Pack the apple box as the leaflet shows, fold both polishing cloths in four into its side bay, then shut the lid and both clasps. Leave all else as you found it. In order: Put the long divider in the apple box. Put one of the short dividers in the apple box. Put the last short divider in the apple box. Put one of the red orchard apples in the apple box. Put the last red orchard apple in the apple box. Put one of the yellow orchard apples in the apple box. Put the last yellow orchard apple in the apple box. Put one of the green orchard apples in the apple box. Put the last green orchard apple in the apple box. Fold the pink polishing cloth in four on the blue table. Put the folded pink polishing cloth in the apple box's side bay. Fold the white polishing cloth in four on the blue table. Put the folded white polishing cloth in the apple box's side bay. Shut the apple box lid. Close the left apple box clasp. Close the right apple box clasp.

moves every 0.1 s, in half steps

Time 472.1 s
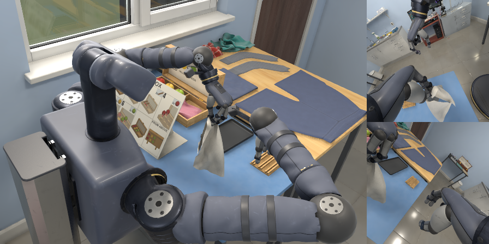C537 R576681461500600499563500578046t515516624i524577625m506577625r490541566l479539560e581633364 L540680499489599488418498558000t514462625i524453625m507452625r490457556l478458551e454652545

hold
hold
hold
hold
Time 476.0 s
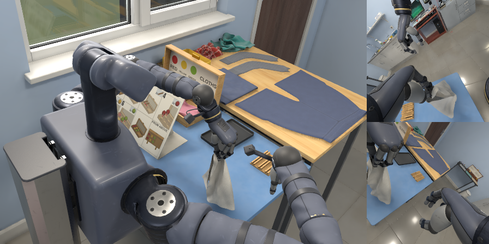C537 R585697444500600500545500590038t515520624i524573626m506573625r490540566l478539560e576644342 L547702480500600501419500558000t514462625i524453625m507453625r490457556l478458551e463657542

R497530503500490500500 L497542527
R497530500500492500500 L498542524500502500500
R493528504500492500500 L499538528500504500500
R490524512500492500500 L500532533500504500500
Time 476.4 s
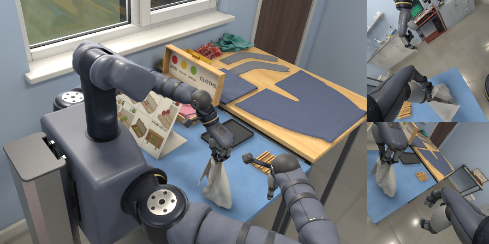C537 R584703445500600500538500592038t515520624i524573626m506573625r490540566l478539560e577647343 L546711486500600500420500559000t514462625i524453625m507453625r490457556l478458551e460662543

R489522515500494500500 L498528537500504500500
R489522515500494500500 L498528537500504500500
R490522512500494500500 L500530533500506500500
R491522511500494500500 L500530533
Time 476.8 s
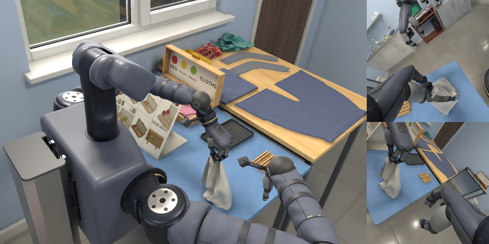C537 R582707448500600499534501594038t515520624i524573626m506573625r490540566l478539560e578648346 L546717493500600500421500562000t514462625i524453625m507453625r490457556l478458551e457666543

R490522512501494501500 L500530533500504500500
R490524512500494500500 L499528534500506500500
R490524512500494500500e506500519 L499530534
R488522514500494500500 L499530534501504499500
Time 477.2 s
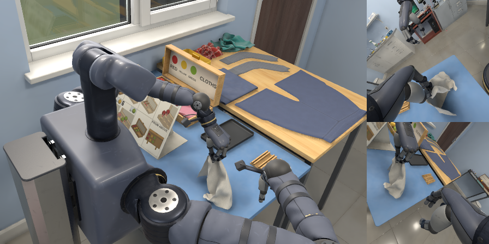C537 R580713451500600499529501596038t515520624i524573626m506573625r490540566l478539560e580649349 L546724501500600500424500565000t514462625i524453625m507452625r490457556l478458551e455669543

R487522515501494499500 L497528532501506499500
R486524518500492500500 L497526532500508500500
R485522519500492500500 L497524532500508500500
R485522522500494500500 L497524532500508500500
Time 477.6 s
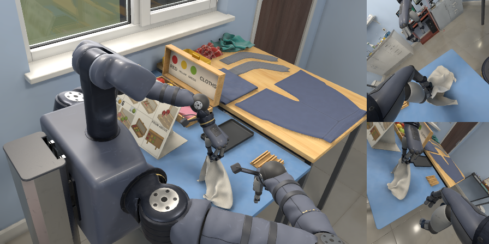C537 R577718455500600499524500597038t515520624i524573626m506573625r490540566l478539560e581650354 L546730508500600500427500569000t514462625i524453625m507452625r490457556l478458551e453673543

R484522521500494500500 L497524532500506500500
R484522521500494500500 L497526532501506501500
R484522521500494500500 L499526531501508501500
R484522521500494500500 L497524530500508500500e503506497
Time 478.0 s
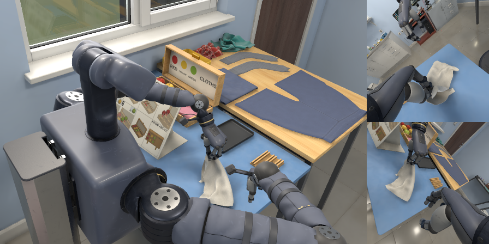C537 R574723459500600499520501598038t515520624i524573626m506573625r490540566l478539560e583653360 L545735515500600500431500572000t514462625i524453625m507452625r490457556l478458551e453675542

R486522521501494499500 L496524531501508499500
R485522519503494500500 L497522532501506499500
R491512511500496500500 L498516518500504500500
hold
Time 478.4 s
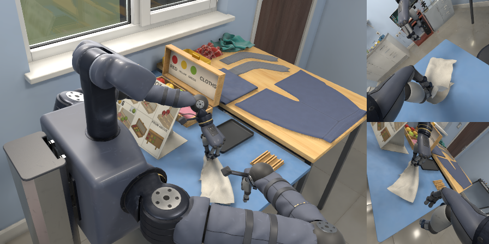C537 R571727463500600500516500599038t515520624i524573626m506573625r490540566l478539560e584655364 L545740520500600500434500575000t514462625i524453624m507452625r490457556l478458551e454677541

R500500500
hold
hold
hold
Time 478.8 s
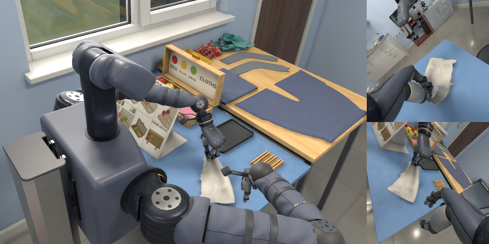C537 R571727463500600499516501599038t515520624i524573626m506573625r490540566l478539560e584655364 L545740520500600501434500576000t514462625i524453624m507452625r490457556l478458551e454677541

R478514517501498501500m500501500
R457530536
R448538544500496500500
R450538546
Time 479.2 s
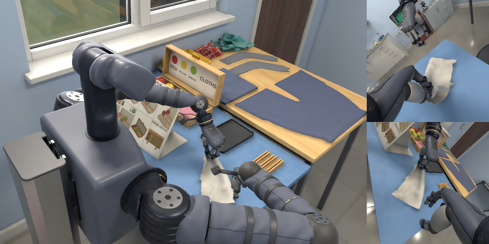C537 R562734471500600500513500599038t515520624i524573626m506574625r490540566l478539560e585659372 L545740521500600501434500576000t514462625i524453624m507452625r490457556l478458551e454677541

R450538543500498500500
R450536543501496499500
R451536542e492528562
R453534540500498500500e489528559
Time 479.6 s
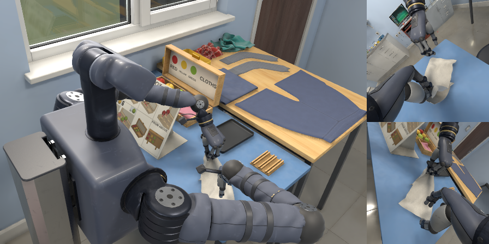C537 R552742480500600500512500599038t515520624i524573626m506574625r490540566l478539560e583666386 L545740520500600501434500576000t514462625i524453624m507452625r490457556l478458551e454677541

R460532536500498500500
R467528533
R478524526503498500500
R481522520503496500500
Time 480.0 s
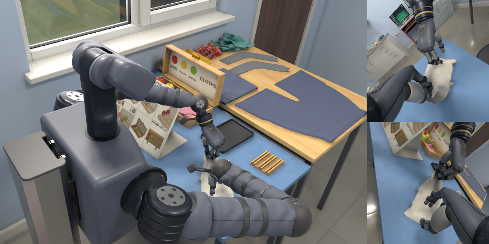C537 R546748487500600500510500599038t515520624i524573626m506574625r490540566l478539560e581672395 L545740521500600501434500576000t514462625i524453624m507452625r490457556l478458551e454677541

R485520516
R487520515501498499500
R491520511
R493522507
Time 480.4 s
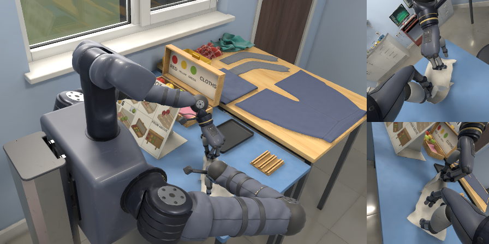C537 R543752490501600501509499600038t515520624i524573626m506574625r490540566l478539560e579676398 L544740521500600501434500576000t514462625i524453624m507452625r490457556l478458551e454677541

R497522503
R500520500
R500520500
R500520500
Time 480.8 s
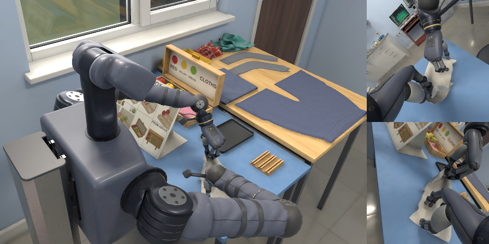C537 R543757490501600501509499600038t515520624i524573626m506574625r490540566l478539560e578679399 L545740520500600501434500576000t514462625i524453624m507452625r490457556l478458551e454677541

R500512500
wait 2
R500500500
R500504500
R500506500
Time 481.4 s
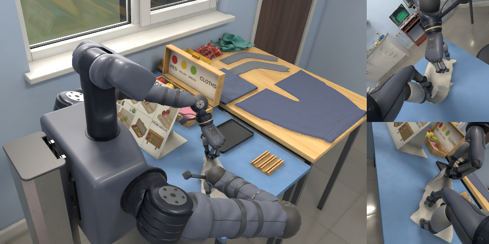C537 R543758490501600501509499600038t515520624i524573626m506574625r490540566l478539560e577680399 L545740521500600501434500576000t514462625i524453624m507452625r490457556l478458551e454677541

R500506500
R500506500
R499508499
R499508499
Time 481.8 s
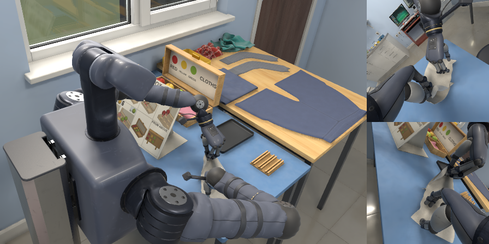C537 R543759490501600501509499600038t515520624i523573626m506574625r490540566l478539560e577681399 L545740520500600501434500576000t514462625i524453624m507452625r490457556l478458551e454677541

R499510499i500501500
Rt500499501
Ri500501499
R501508499i501501499 L501500501
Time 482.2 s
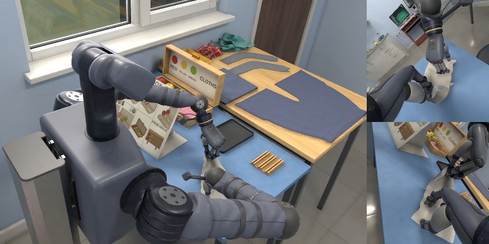C537 R543759490501600501509499600039t514520624i523573625m506574625r490540566l478539560e577681399 L544740520500600501434500576000t514462625i524453624m507452625r490457556l478458551e454677541

Rt501500501
Rt502500500
Rt501504500i500497501m500496500
Rt501506500m500495500
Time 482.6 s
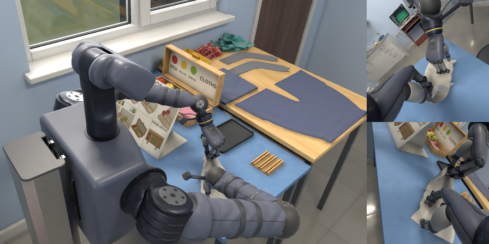C537 R543759490501600501508499600038t514520624i524573625m506573625r490540566l478539560e577681400 L544740520500600501434500575000t514462625i524453624m507452625r490457556l478458551e454677541

Rt501505500i499496500m500495500
R501508499t501506500i500494500m500495500
Rt501505500i500494500m500495500
Rt500505500i500495500m500495500
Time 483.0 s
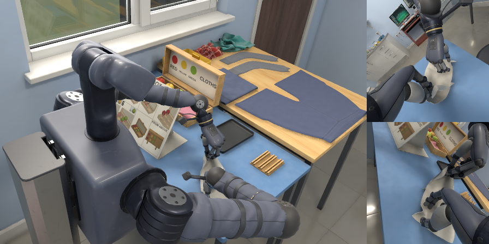C537 R543759490501600501508499600027t515524625i524567626m506566625r490540566l478539560e577681400 L544740520500600501434500576000t514462625i524453624m507452625r490457556l478458551e454677541

R501506499t500505500i500494500m500495500
Rt500506500i500494500m500495500
Rt500506500i500494500m500495500
R501508499t500506500i500494500m500495500
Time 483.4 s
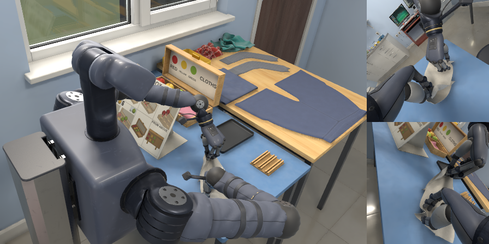C537 R543759490501600501508499600015t514530625i524560626m506560625r490540566l478539560e577681399 L545740520500600501434500576000t514462625i524453624m507452625r490457556l478458551e454677541

Rt501506500i500494500m500495500
Rt501506500i500494500m500495500
Rt501506500i500493500m500494500
Rt501507500i499493499m500494500
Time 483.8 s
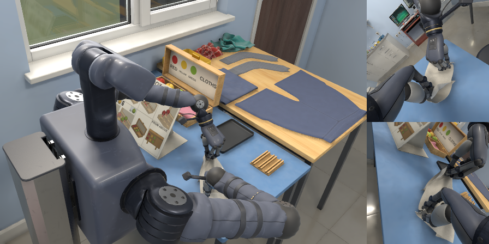C537 R543759490501600501508499600003t514536625i525554626m506554626r490540566l478539560e577681399 L544740520500600501434500576000t514462625i524453624m507452625r490457556l478458551e454677541

Rt501507499i499493498m500494499
R500508497t501505499i499496499
Rt502518494i497492497m499492496r500500499l501500499
Rt504530487i495486494m498487492r500500497l501500497
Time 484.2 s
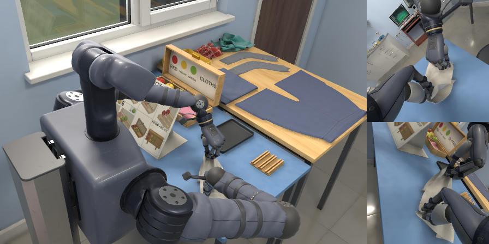C537 R543759490501600501508499600000t514537626i524550626m506551626r490540566l479539559e577681399 L544740520500600501434500576000t514462625i524453624m507452625r490457556l478458551e454677541

Rt505539480i494482491m498483489
Ri495480491r500500497l501500497
R501508499r500500497l501500497
Rr500500497
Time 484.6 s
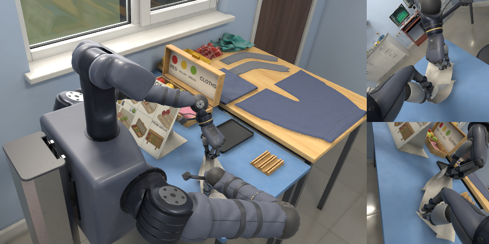C537 R543759490501600501508499600000t514538625i524548625m507550625r490540562l479539556e577681399 L544740521500600501434500576000t514462625i524453624m507452625r490457556l478458551e454677541

Rt506539480i494484492r500500497l500500498
Rr500500497l500500498
Rl500501498
Rr499501498
R503508497m498484491l500501499
Rl500501499
Rr500501499
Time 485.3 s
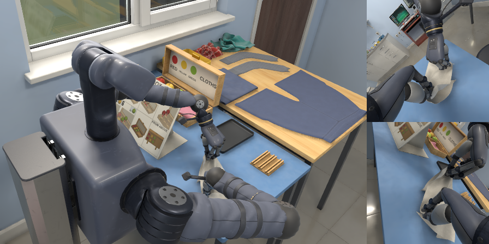C537 R543759490501600501508498600000t513538625i524547625m507550625r490541557l479541551e577681399 L544740520500600501434500576000t514462625i524453624m507452625r490457556l478458551e454677541

Rl500501499
Rr500501499
Rr500501499
Rr500502499
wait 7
R504502496
R505494493
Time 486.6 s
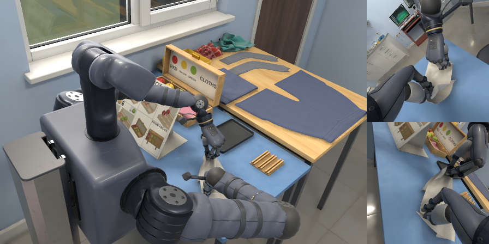C537 R543759490501600501509499600000t513538625i524547625m507550625r490543556l478541551e577681399 L545740521500600501434500576000t514462625i524453624m507452625r490457556l478458551e454677541

R503488494
R502482496
R502480496499502501500
R502480496
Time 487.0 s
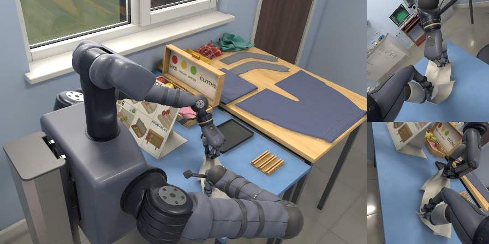C537 R543756489500600501509499600000t513539625i524547625m507550625r490543556l478541551e578679398 L545740521500600501434500576000t514462625i524453624m507452625r490457556l478458551e454677541

R504482496
R503482494
R500482494
R502482496
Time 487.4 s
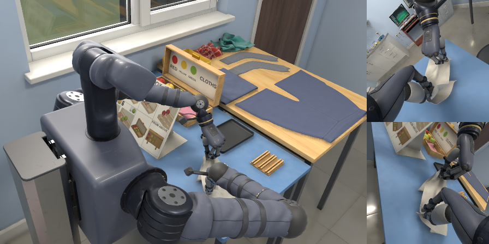C537 R544751488500600501509499600000t513539625i524547625m507550625r490543556l478541551e579676397 L545740521500600501434500576000t514462625i524453624m507452625r490457556l478458551e454677541

hold
hold
R499500499
hold
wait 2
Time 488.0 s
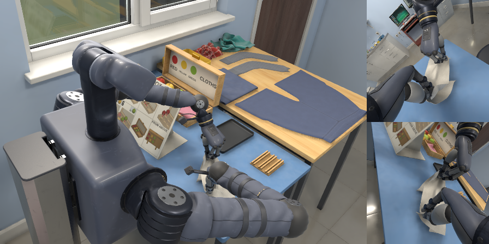C537 R544750487500600501509500600000t513539625i524547625m507550625r490543556l478541551e580675396 L545740521500600501434500575000t514462625i524453624m507452625r490457556l478458551e454677541

R502480493497500500500 L496486496499502501500
R503458486 L493474490497504500500
R506448483500498500500 L492466488499506499500
R505450482 L491468487500506500500
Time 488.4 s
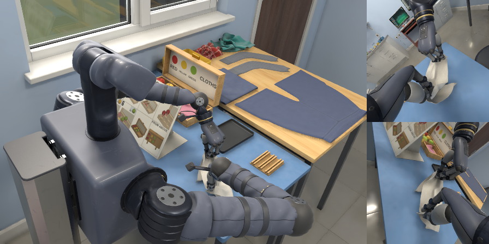C537 R545743485500600500509500600000t513539625i524547625m507550625r490543556l478541551e581670394 L543735519500600499436501577000t514462625i524453624m507452625r490457556l478458551e453675542

R505448482 L491468487500506500500
R505448485 L491468487
R505450485500498500500 L491466487500504500500
R504450483 L492464485500506500500
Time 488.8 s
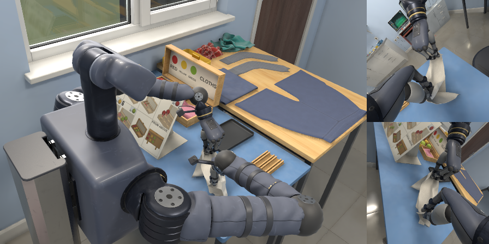C537 R546732481500600500508500600000t513539625i524547625m507550625r490543556l478541551e583663389 L541728516500600500439500579000t514462625i524453624m507452625r490457556l478458551e451673543

R505450482 L492462483e497480506
R505450482 L492462483499504501500e497478506
R506450483 L492460483500504500500e497478506
R506450483499498501500 L492458483500504500500
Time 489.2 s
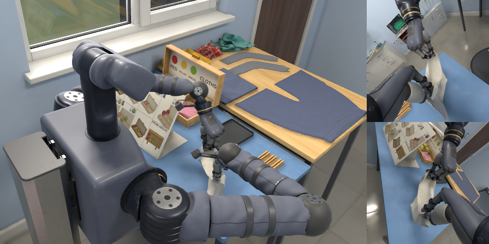C537 R547721478500600500508500600000t513539625i524547625m507550625r490543556l478541551e585656384 L540720513500600500442500581000t514462625i524453624m507452625r490457556l478458551e450668544

R505450482 L492456483500504500500
R505452482 L492456483500504500500
R505452482m498483490 L491458481500504500500
R506450483500498500500 L492458480499504501500
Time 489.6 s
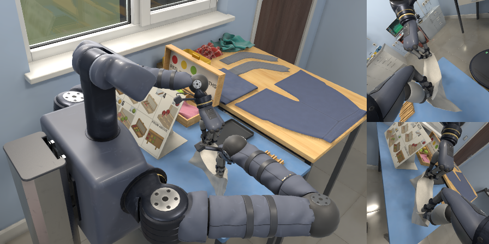C537 R548711474499600500507500600000t513539625i524547625m506550625r490543556l478541551e585650379 L538711509500600500444500583000t514462625i524453624m507452625r490457556l478458551e450665545

R506450483e497464479 L494458481499504501500
R505454485 L492460483500504500500
R502472490 L495474488
R499490496
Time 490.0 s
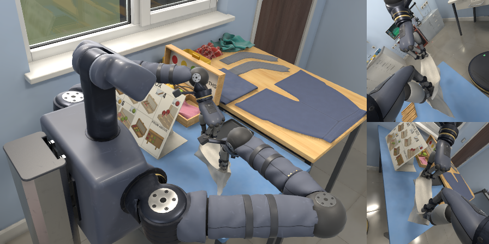C537 R549702470500600500506500600000t513539625i524547625m506550625r490543556l478541551e584644375 L537703505500600500446500584000t514462625i524453624m507452625r490457556l478458551e450662545

hold
hold
hold
hold
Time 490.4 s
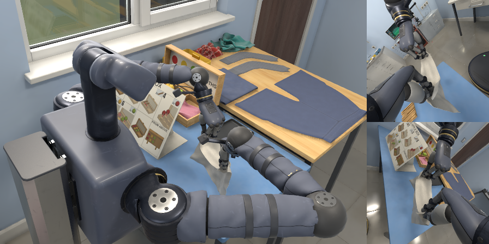C537 R549702471500600500506500600000t513539625i524547625m506550625r490543556l478541551e584644375 L537703505500600499446500584000t514462625i524453624m507452625r490457556l478458551e450662545

hold
hold
hold
hold
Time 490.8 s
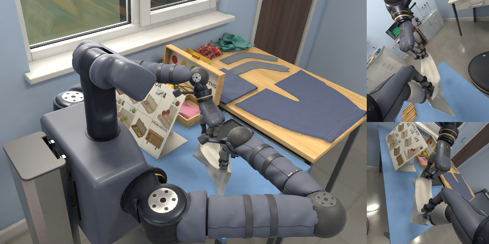C537 R549702471500600500506500600000t513539625i524547625m506550625r490543556l478541551e584644375 L537703505500600499446501584000t514462625i524453624m507452625r490457556l478458551e450662545

hold
hold
hold
hold
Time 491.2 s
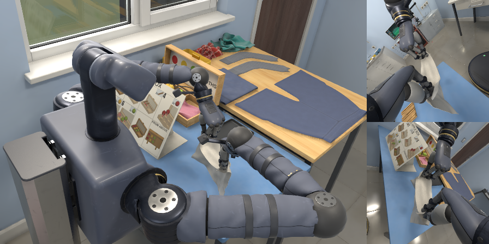C537 R549702471500600500506500600000t513539625i524547625m506550625r490543556l478541551e584644375 L537703505500600499446500584000t514462625i524453624m507452625r490457556l478458551e450662545

hold
hold
hold
hold
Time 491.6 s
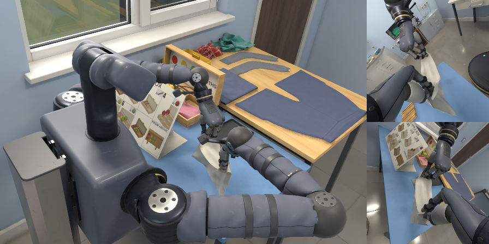C537 R549702471500600500506500600000t513539625i524547625m506550625r490543556l478541551e584644375 L537703505500600499446500584000t514462625i524453624m507452625r490457556l478458551e450662545

hold
hold
hold
hold
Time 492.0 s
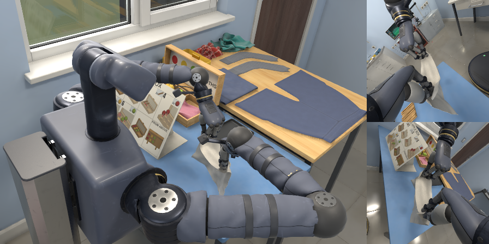C537 R549702471500600500506500600000t513539625i524547625m506550625r490543556l478541551e584644375 L537703505500600499446500584000t514462625i524453624m507452625r490457556l478458551e450662545

hold
hold
hold
R497526497 L496526498
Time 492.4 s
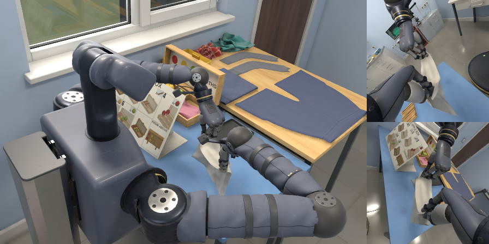C537 R549702471500600500506500600000t513539625i524547625m506550625r490543556l478541551e584644375 L537703505500600499446500584000t514462625i524453624m507452625r490457556l478458551e450662545

R495552494 L492552494
R493564495 L490564493e489522500
R495564494 L492562494e493520498
R497560494 L496560496e497522497
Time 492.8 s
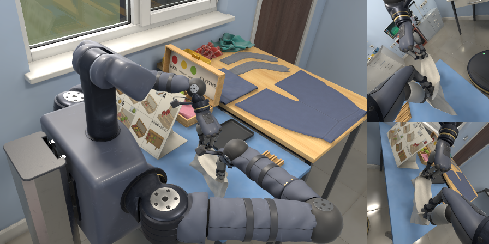C537 R548714470499600499506501600000t513539625i524547625m506550625r490543556l478541551e585651375 L535715504500600499446500584000t514462625i524453624m507452625r490457556l478458551e448666545

R503554497 L500556497
R514546503 L511548503
R521542508 L521540508
R529536511 L529534511
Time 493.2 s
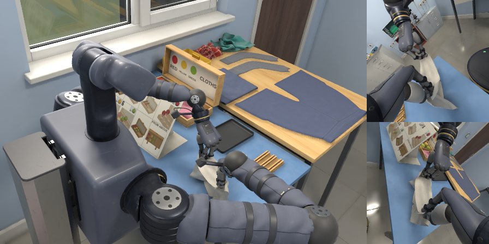C537 R550724470499600500506500600000t513539625i524547625m506550625r490543556l478541551e585657376 L536725504500600499446501584000t514462625i524453624m507452625r490457556l478458551e450671544

R533532513500502500500 L533530513
R536528513 L535528511
R536528513 L533530513
R538528514501502499500 L533530513
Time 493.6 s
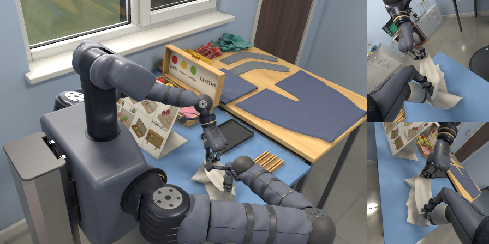C537 R557731472499600499507501600000t513539625i524547625m506550625r490543556l478541551e585660377 L544732507500600499446501584000t514462625i524453624m507452625r490457556l478458551e457675541

R538528514 L535526514
R536526513 L535524514
R533524513 L535524511
R533524513500502500500 L535524511
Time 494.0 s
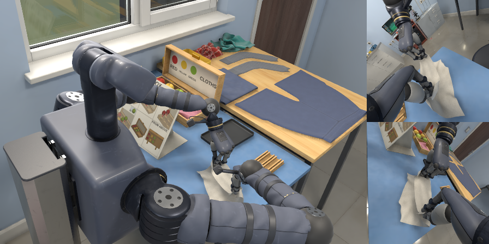C537 R566737476500600500508500600000t513539625i524547625m506550625r490543556l478541551e584662379 L552738510500600499446501584000t514462625i524453624m507452625r490457556l478458551e465678537

R535524514e499500517 L535524514
R536522513 L533522516
R535522514 L533522513
R533524513500502500500 L533522513
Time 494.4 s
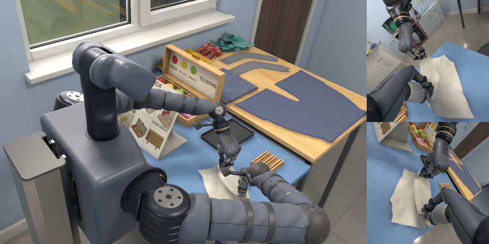C537 R573742479499600500508501600000t513539625i524547625m506550625r490543556l478541551e584662382 L560743513500600499446501584000t514462625i524453624m507452625r490457556l478458551e473681532

R532520511 L532520511
R520512507 L520512507
R507504502 L507504502
hold
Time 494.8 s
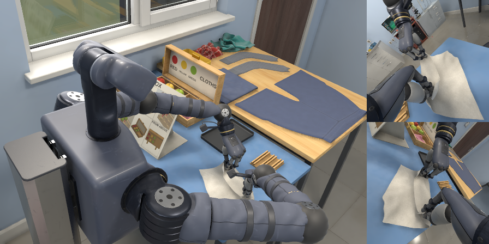C537 R578746480499600499509501600000t513539625i524547625m506550625r490543556l478541551e584663384 L564746515500600499446501584000t514462625i524453624m507452625r490457556l478458551e478682527

hold
hold
hold
R476484489 L475484490e470486527
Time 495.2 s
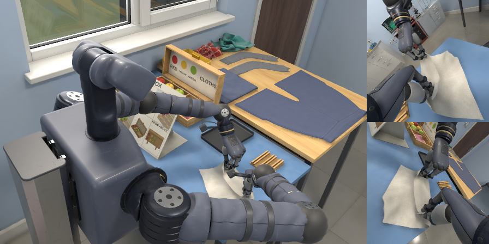C537 R578745481499600500509500600000t513539625i524547625m506550625r490543556l478541551e584663384 L564746515500600499446500584000t514462625i524453624m507452625r490457556l478458551e478682528

R453468478 L450466478500498500500
R443458473500502497500 L437458473
R443458473 L439460472500498500500
R447460475 L442462472500498500500
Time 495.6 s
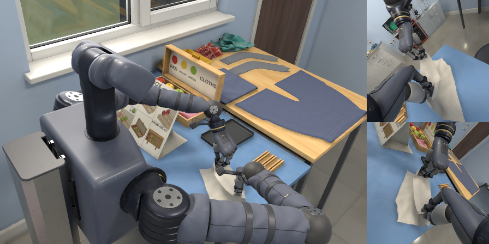C537 R568739476501600500510500599000t513539625i524547625m506550625r490543556l478541551e584661378 L554740510500600500445500584000t514462625i524453624m507452625r490457556l478458551e465678537

R447464475 L442462472499498501500
R444466475499502501500 L442464475499498501500
R443468476 L439468475500498500500e445476523
R442474478 L437474476500498500500
